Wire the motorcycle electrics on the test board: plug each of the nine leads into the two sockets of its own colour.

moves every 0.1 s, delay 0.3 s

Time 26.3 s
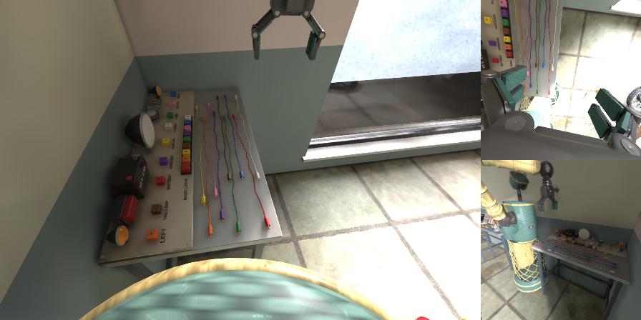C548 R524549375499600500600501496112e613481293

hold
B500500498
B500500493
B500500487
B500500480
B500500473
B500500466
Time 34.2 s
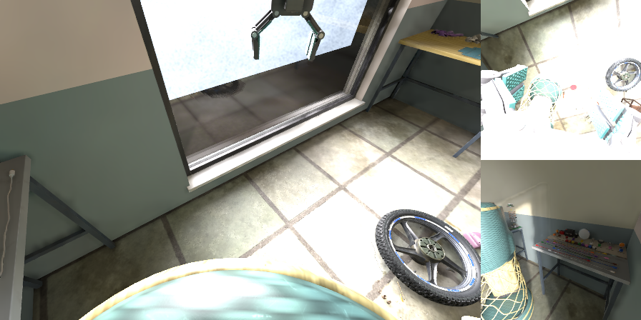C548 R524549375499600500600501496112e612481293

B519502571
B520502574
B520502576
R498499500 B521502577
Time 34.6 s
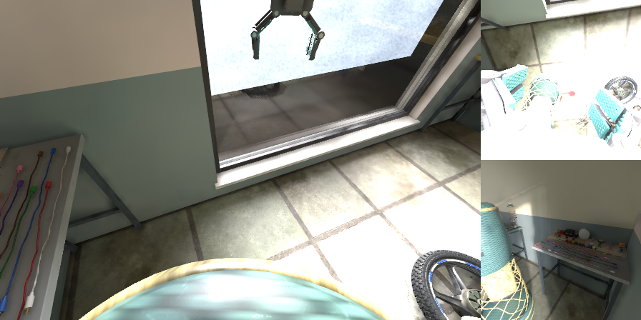C548 R524549375499600500600501496112e614481289

B521502578
B521503578
B521503578
R499500499 B521503577
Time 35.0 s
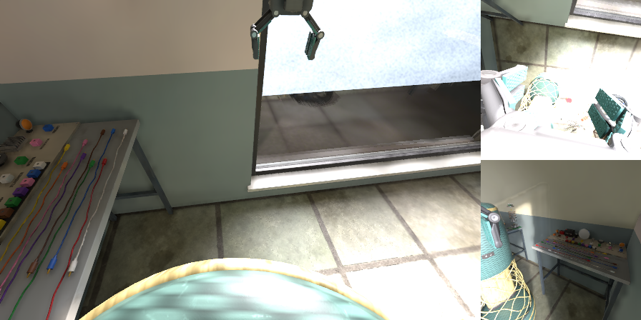C548 R524549375499600500600501496112e614481288

B520502574
B520502573
B520502571
B519502569
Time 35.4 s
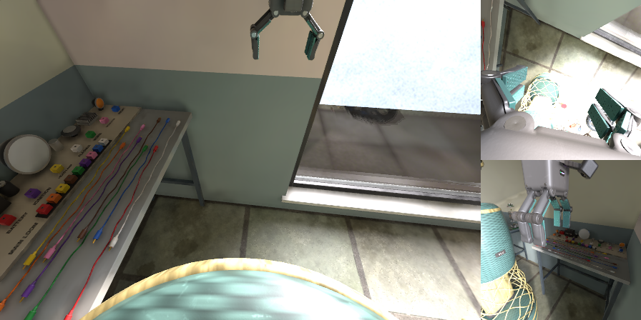C548 R524550375499600500600501496112e614481288

B518502566
B517502563
R500499499 B515502558
B514502554
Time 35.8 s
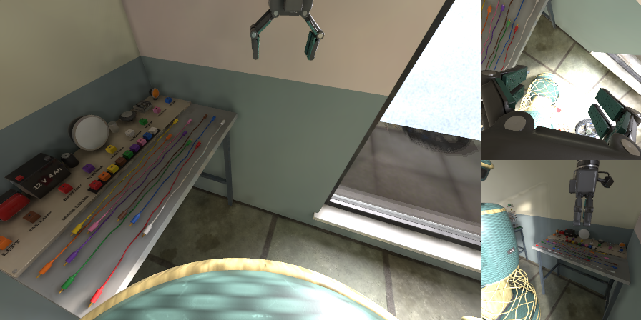C548 R524550375499600500600501496112e614481289

B513502549
B512502543
B510502539
B508502533
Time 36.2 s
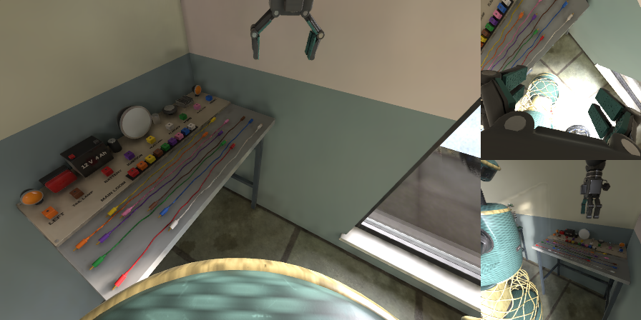C548 R524549375499600500600501496112e612481293

R501499498 B507502528
B506502521
B504501515
R501500500 B502501509
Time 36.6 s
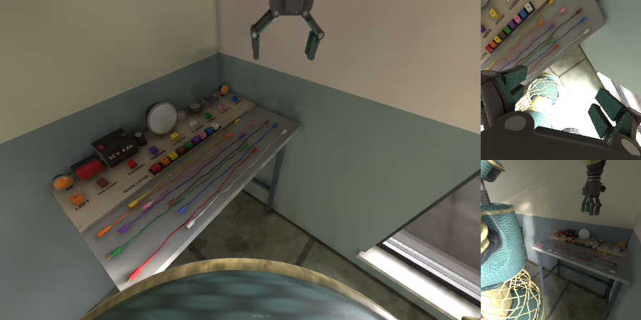C548 R524549375500600500600501496112e613481292

R501499499
hold
hold
hold
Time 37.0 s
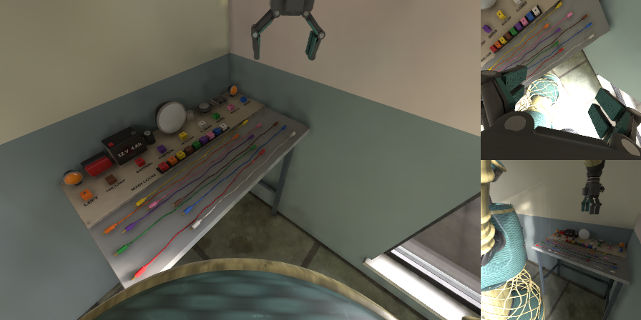C548 R524549375499600500600501496112e612481293

hold
hold
hold
R499504503498496500460 B500500500
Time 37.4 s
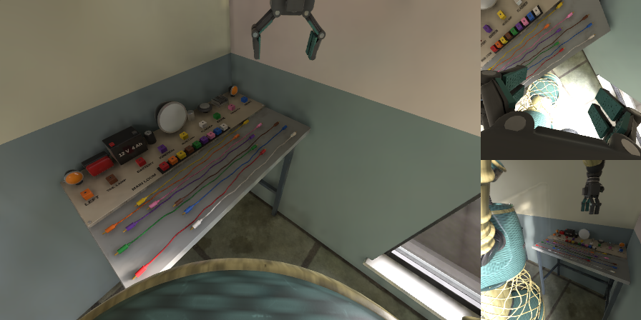C548 R524549375499600500600501496112e613481293

R499508506497492500460
R499514511495487499460
R499517513494484499460
R498518515493483499483
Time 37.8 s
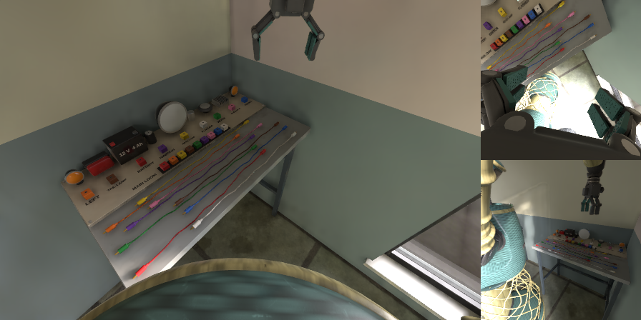C548 R524550376499600499600501500106e612482294

R498518515493482498500e492518529
R498519516494482498500e490518529
R497519516494482497500e488516527
R497518515494482497500
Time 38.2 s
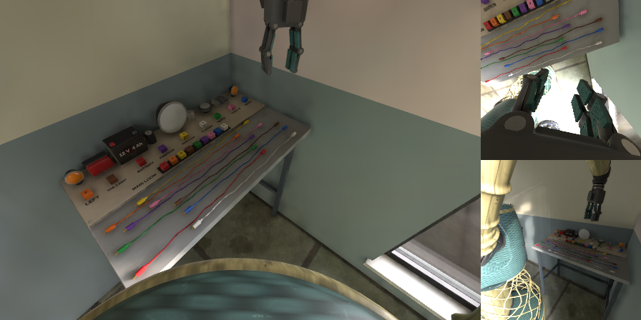C548 R524558382502599489597500524054e610487304

R497519515494482497500
R497519516494482496500
R497519516495482495500
R496518516495482495500
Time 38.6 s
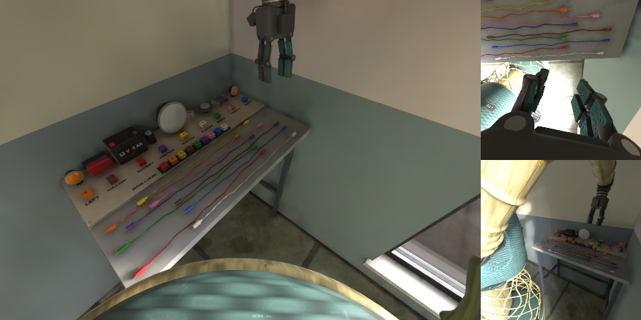C548 R523566389510598481587500550054e605495316

R496518516495482495500e480514521
R495519516496482495500e480515520
R495519516496482494500e479513518
R495518516497482494500e478511516
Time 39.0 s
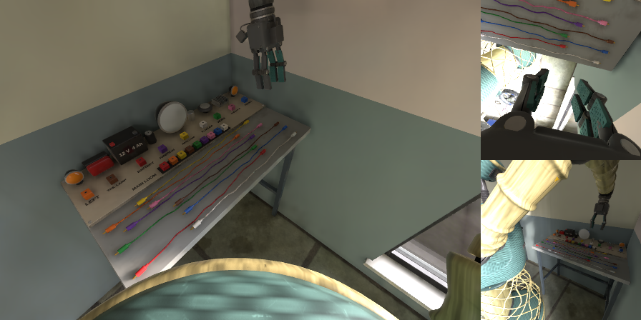C548 R522573395521595478572500570054e597500326

R494519515497482494500e478510514
R495519515498482493500e479510513
R494519516498482493500e478508511
R493519516498482493500e471499506
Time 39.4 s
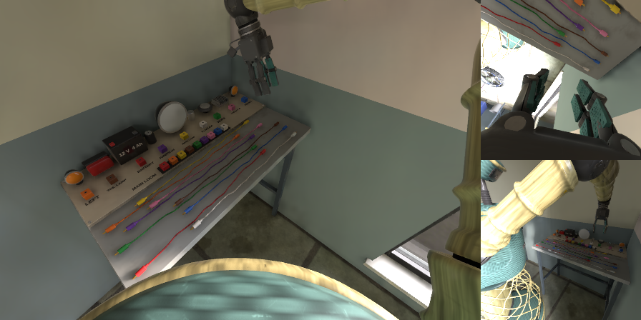C548 R520583403536591480547500588054e588506335

R494519515499482493500e470495503
R494517514500482493500
R494518515500481494500
R494520515500481494500
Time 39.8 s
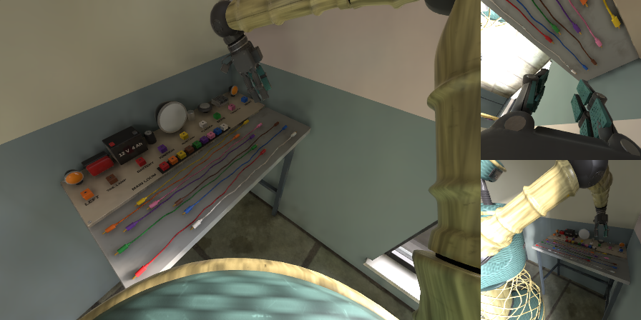C548 R518592410550586489521501598054e576509339

R493520514501482493500e485507506
R492519514502482493500e486507506
R493519514502482493500e488506505
R493519513502481493500e489505504
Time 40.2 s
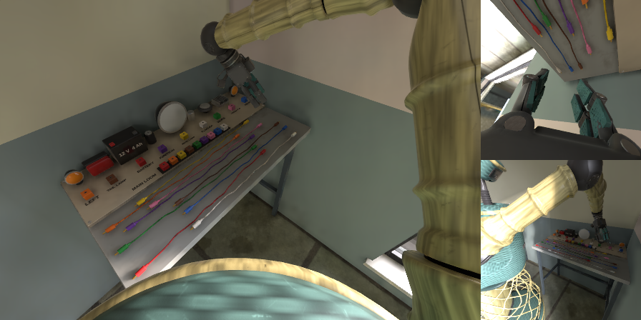C548 R515599416559581501497501600054e567510342

R493519513503481494500
R493519513503482494500
R493519513503482494500
R492521513504481495500e493505503
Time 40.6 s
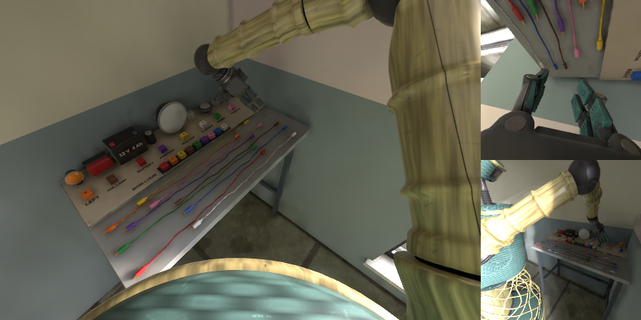C548 R512609423564573523466500594054e561513344

R493522514505482495500e495507504
R493525516505482495500e493510506
R491527518505482496500e492512507
R492524516504485497500e493511506
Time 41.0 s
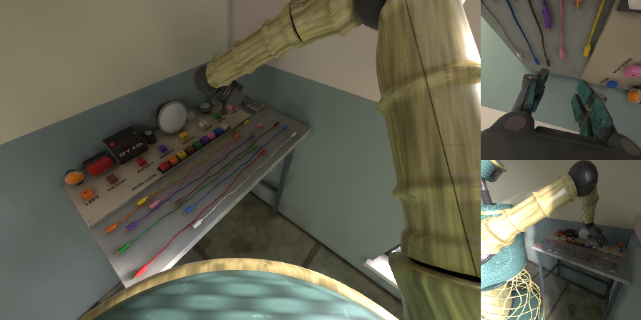C548 R509618429561565544441500581054e557515346

R495517511503490498500e496508504
R498509505502495499500
R499503501501498500500
hold
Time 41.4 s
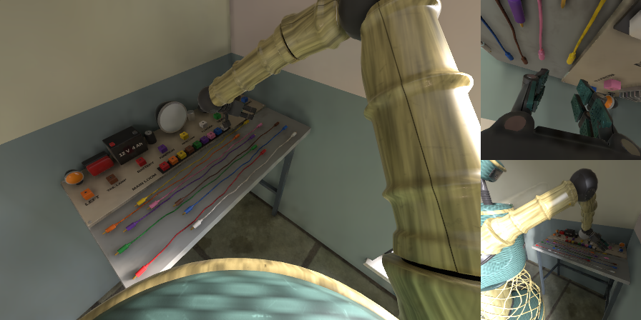C548 R506628437553558561424500565054e554520348

R500499500
hold
hold
R501501499503500504464
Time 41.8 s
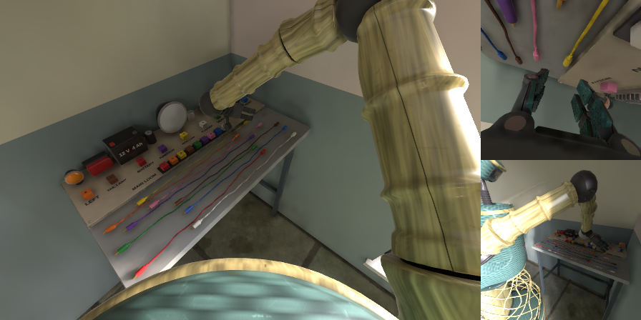C548 R505630437551557564422500563054e553521349

R503503498506500507500
R505504497508501510500
R506506497509501513500e522502500
R506506497510500513500e524504501
R506507497510500513500e522505501
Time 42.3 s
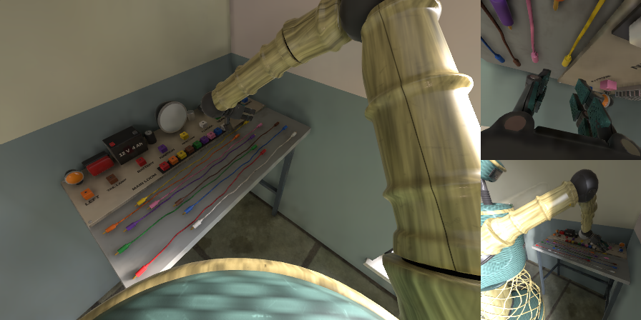C548 R505630437549557566422495563047e555520349

R504507498509500512500e517506502
R502508499508501509500e513508503
R499509501504500505500
R498509502501500502500
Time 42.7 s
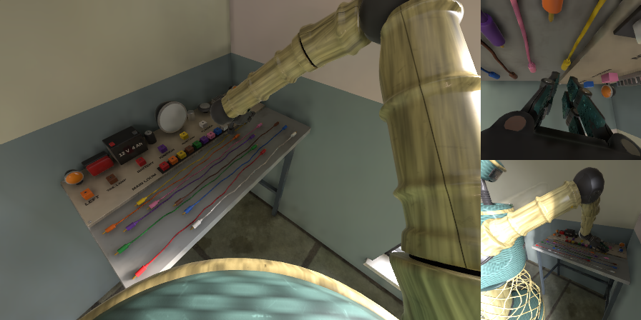C548 R508633436538555574427469561018e564522349

R498506502
R498504501
hold
hold
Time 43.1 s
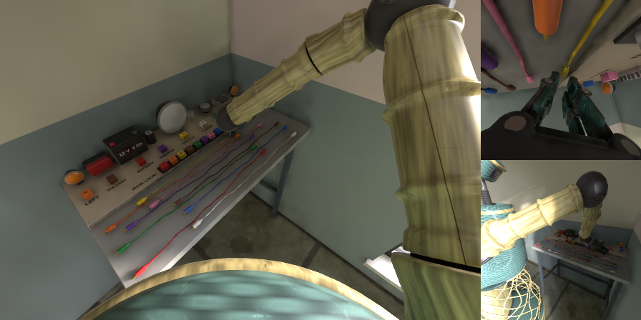C548 R508637436534553578431458559018e567525350

R500500500500500500492
hold
hold
hold
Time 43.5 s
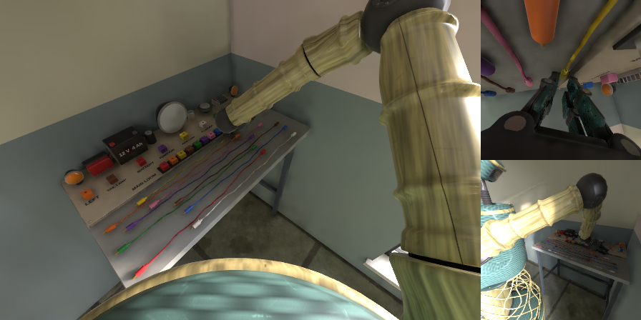C548 R508638437534553578431458559018e567526351

hold
R501499498501500499500
R502498497500500498500
R502497498497500495500
R501497499493500493500
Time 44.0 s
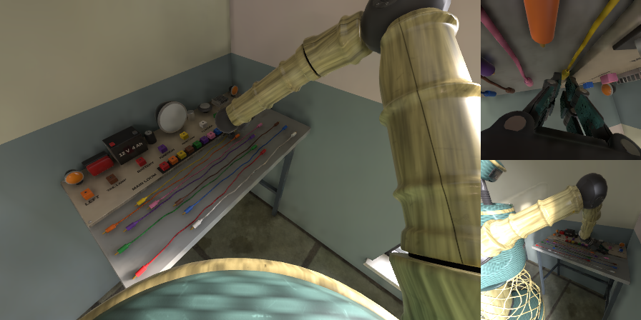C548 R508638437534552578431458558011e567526351

R500498500491500490500e489496499
R499498500490500488500
R499499500491500489500
R499499500493500492506
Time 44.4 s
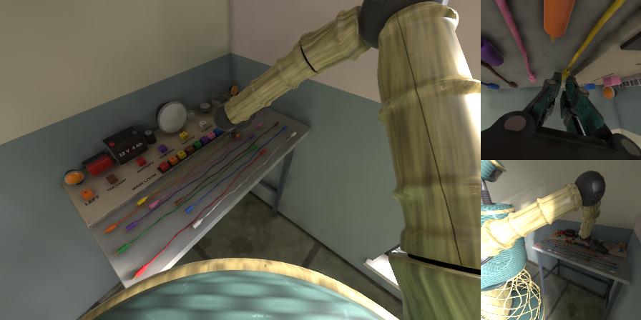C548 R509637436538554575427468561011e564524350

R500499500496501496500
R500500500
R500500500500500499500
R499500500
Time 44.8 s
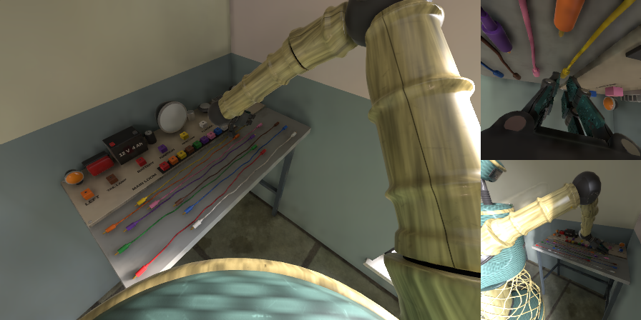C548 R509637436546557568424485563015e558523350

R498501501497500496500
R498503501494500493500e490505503
R498504501494500493500
R499505501496500495500
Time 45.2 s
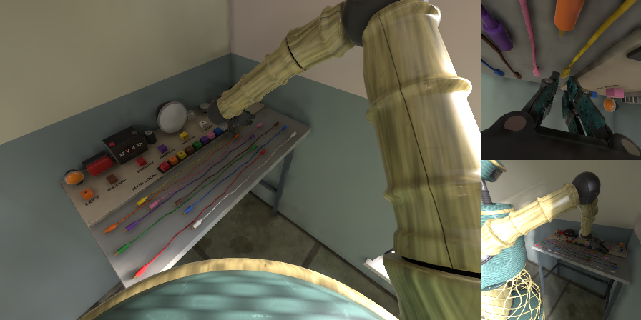C548 R509637436547557567424487564017e557523350

R500504500
R500503500
hold
hold
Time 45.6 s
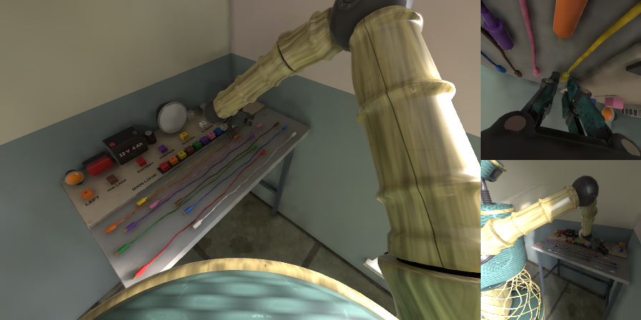C548 R508639436552558563423500564017e553525351

R500501500500500500483
hold
hold
hold
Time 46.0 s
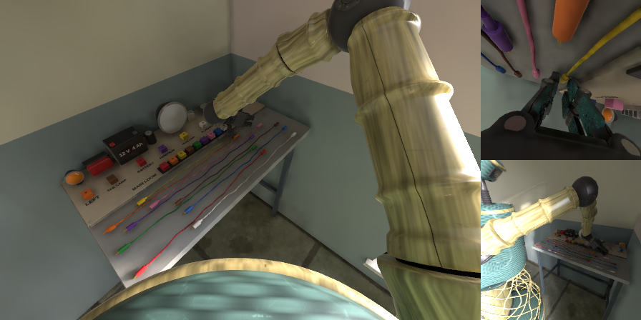C548 R508639437553557563423500564016e552526351

hold
hold
R500494501499502502500
R500486501499504505500
R498476500498507509500e517491495
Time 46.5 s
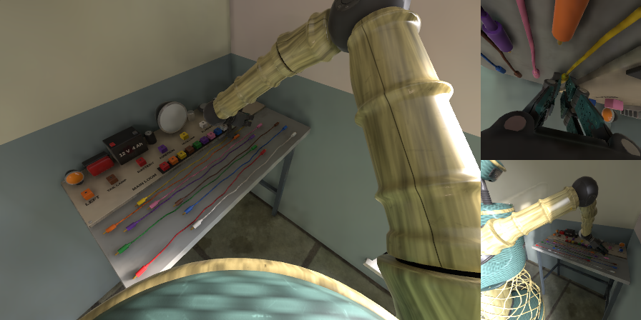C548 R508639437553557563423500564011e552526351

R496470498498509512500e521490494
R496468497498511513500e521489494
R494466496498512514500e520488493
R493466496497512515500e520489493
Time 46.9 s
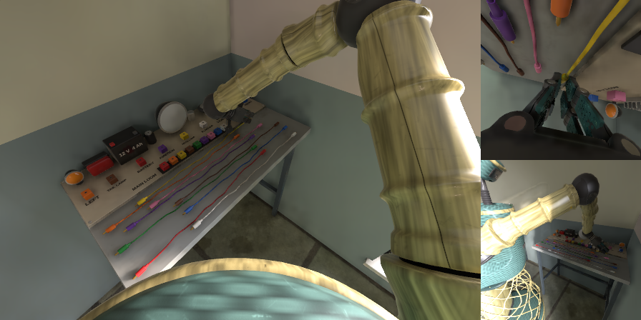C548 R507633437552562559427495569011e556523350

R493467496498511515500e520490493
R493468494498511515500e519491493
R491469491498511515500e517492493
R485477485499512515500e514494494
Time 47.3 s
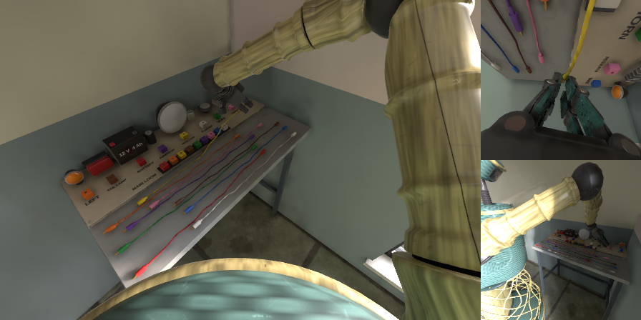C548 R505621435547573549440485579011e565518347

R479486479499512515500e510496496
R474493474498511515500e507497497
R472497470498511515500e507498498
R471499468499511515500e507499498
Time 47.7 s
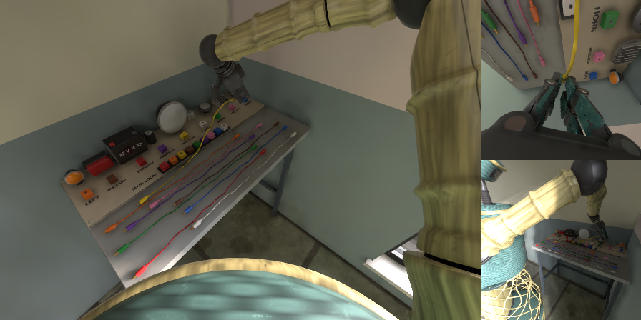C548 R500606431535585539462474589011e572514344

R470500468499511515500e506499498
R470500468498511515500e506500499
R470500468498511515500e506500499
R471501468498511515500e506500499
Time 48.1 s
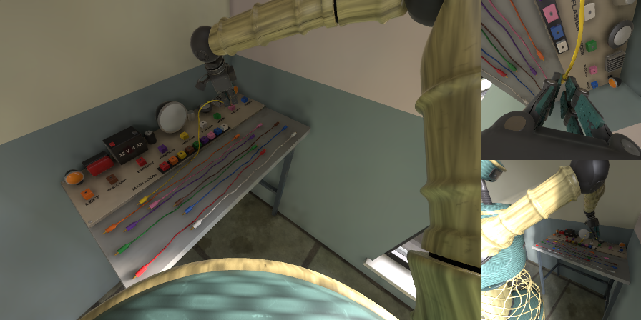C548 R488604418521592533485470594011e575513342

R471501468498511515500e506500498
R471501468499512516500e506499498
R472501468499512516500e505499498
R472501468498511516500e504499499
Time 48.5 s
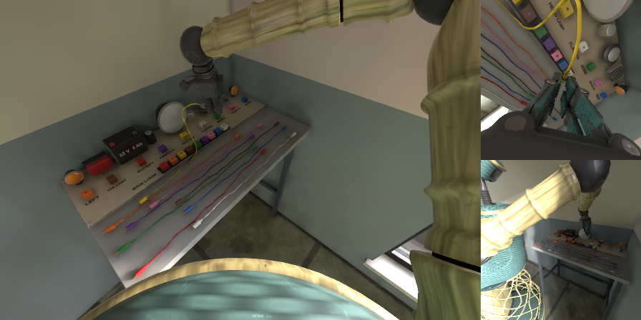C548 R475604404505596529508471595011e577512342

R473502469498511515500e503499499
R474503470499511515500e501497498
R475504472499511516500e500497498
R478509477500511516500e499499500
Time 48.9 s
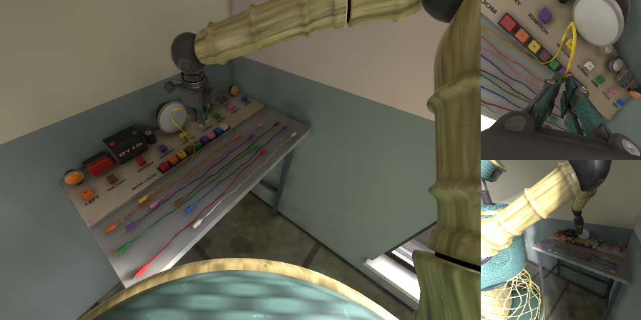C548 R463604391488595528531477592011e579511341

R483518485500511515500e498503502
R488528495500510514500e498510506
R492533501500510514500e500517510
R496530502500508512500e502518511
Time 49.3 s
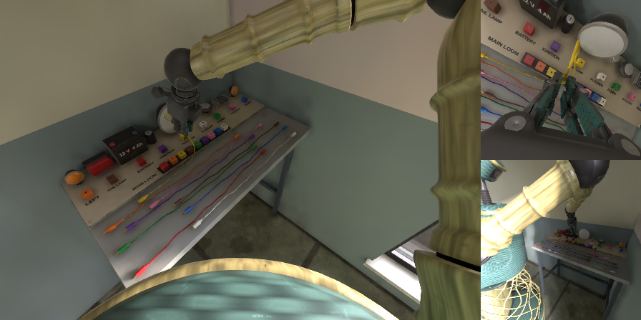C548 R452606379471591531551487585011e578510340

R498522502501506508500e502516510
R499512501501503504500e501510506
R499504500
hold
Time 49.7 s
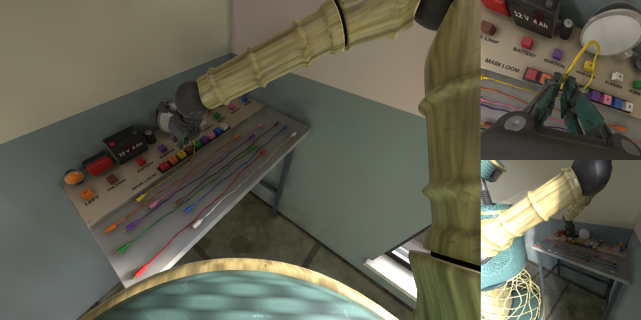C548 R448617378460585536564498577011e578515343

R500500500500500500500
hold
hold
R500506501501500500500
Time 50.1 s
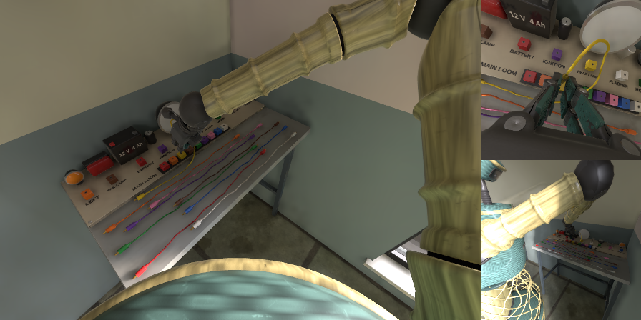C548 R448621378457582538567500575011e578518345

R500513501502500499500
R499518501502501499500
R500519502
R500516501501500500500
R500512500
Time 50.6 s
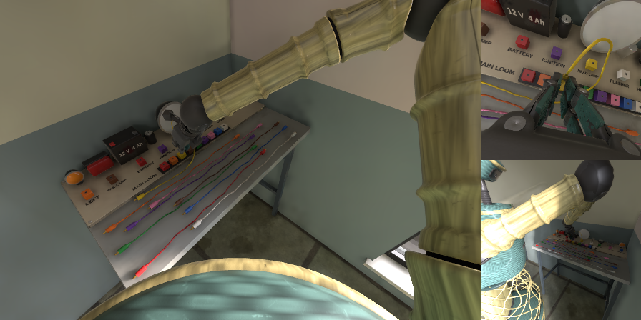C548 R448624379457582539567499575011e577520346

R500508499
R500506499500500499500
hold
hold
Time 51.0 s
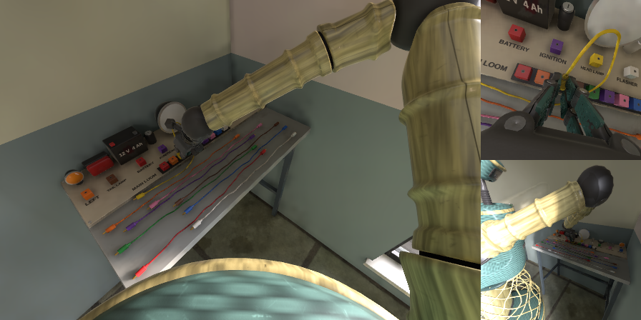C548 R448631379458581540567498574011e576524348

hold
R500503500
R500505500499500500500
R500507500499500499500
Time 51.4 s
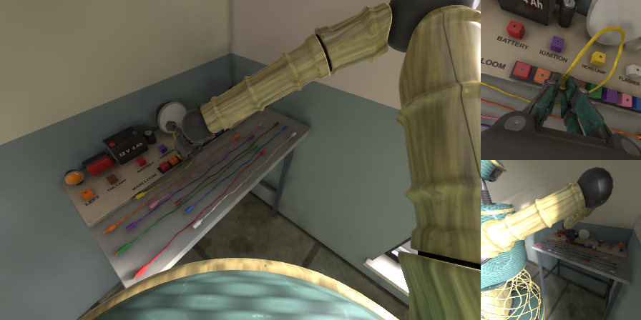C548 R448633379458581541567497574011e575525349

R500507500
R500506499499500499500
hold
hold
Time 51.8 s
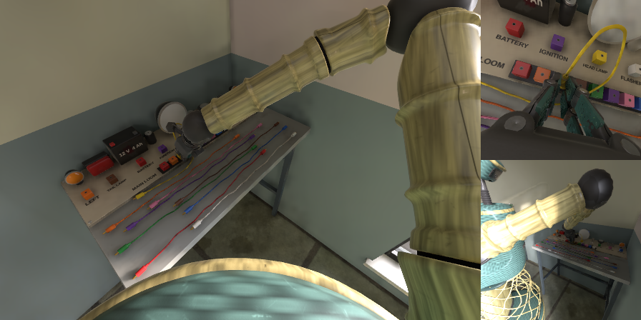C548 R448634379458581540567497574011e575525349

R500507500
R500507500498500498500e496504502
hold
R500508500
hold
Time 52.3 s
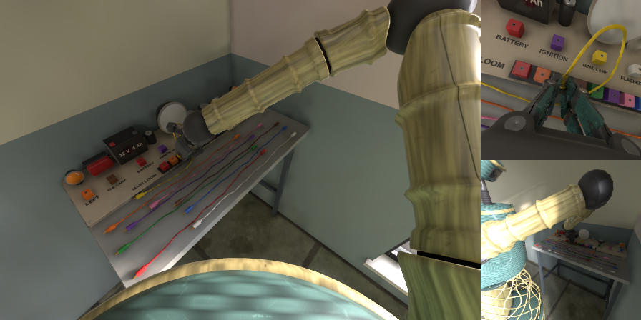C548 R448634379458581541567498574011e575526350

hold
R500503500499500499500
R500500500500500499500
R500499500
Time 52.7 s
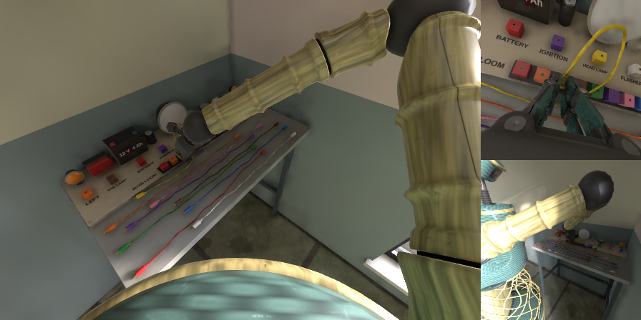C548 R448634380458581540567498574011e576527350

hold
hold
R500499500500500501512
hold
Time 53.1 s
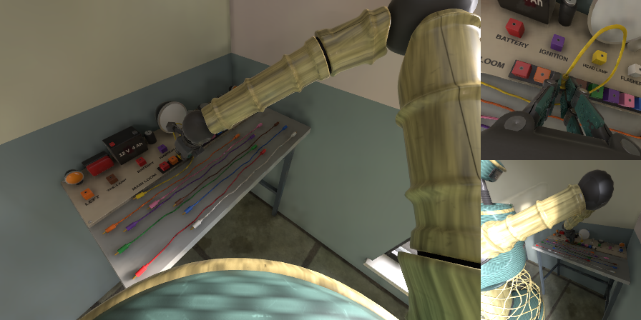C548 R448634379458581540567498574011e576526349

hold
hold
R502496497
R505489494
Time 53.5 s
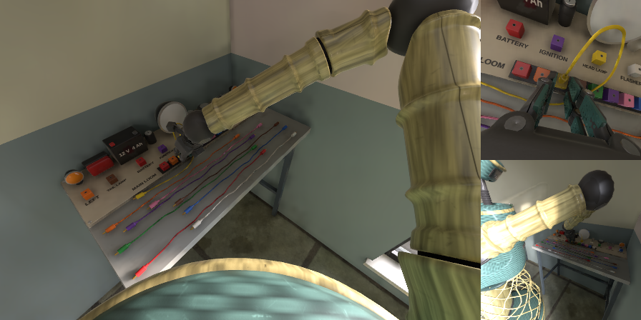C548 R448634379458581540567498574023e576526349

R510480490498502500500
R515470485495504499500
R518462481493506498500e517469479
R518457478491509497500e516468476
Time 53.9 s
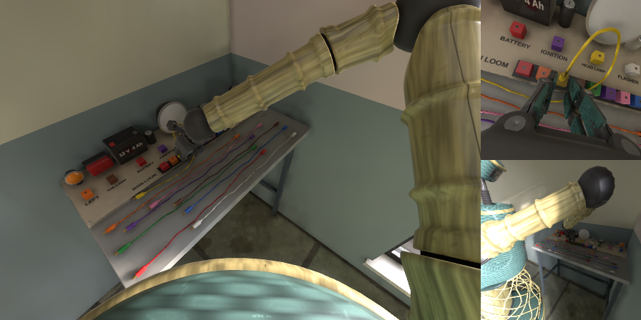C548 R449630377458581540567498574023e577524348

R518456478489511496500e515470476
R519455478488512495500e515473477
R517458479487513495500e513479480
R513463479487513496500e509484484
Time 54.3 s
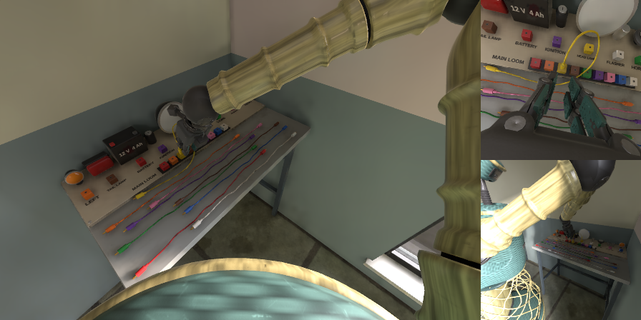C548 R457613369464587535575504566023e584512340

R505474482487513496531e500490492
R495489486486513496500
R487501490486513496500
R483508492486513497500
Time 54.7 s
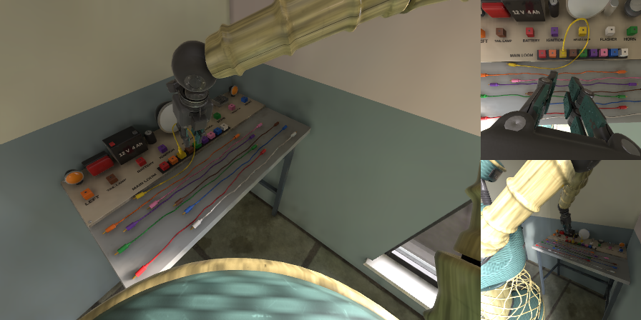C548 R464596360475594524587510549023e590502330

R482510492486513498500
R482511492486513499500e479513515
R482511493487513499500e481515515
R481511493487513499500
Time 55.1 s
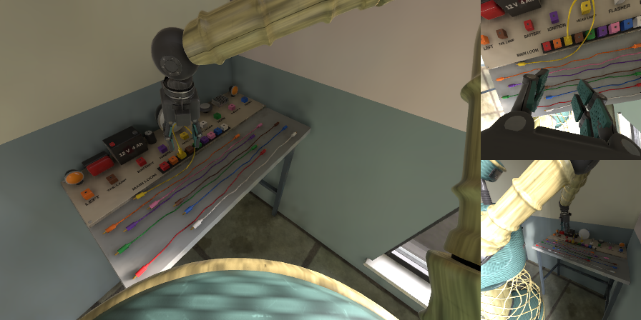C548 R458597355483598508595514528054e582501333

R482511493487512500500
R482511493486512500500
R483511494486513501500
R483512494487513501500e492521514
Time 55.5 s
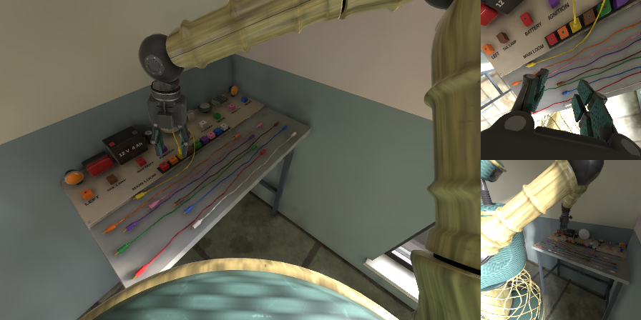C548 R450602352484598491599516505054e573507339

R483511494487513501500
R483511494487513502500
R483512494487513503500
R484512494487513503500
